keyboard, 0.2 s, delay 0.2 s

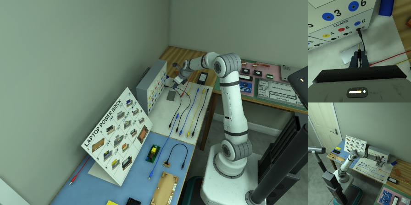R 139 893 1126, -33 91 25, 62 1 79, 9. Base. Camera 965, -1 68 73, 100 1 0

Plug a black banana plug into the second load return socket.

> a14 f20 w2 i1 q2 j1 x9
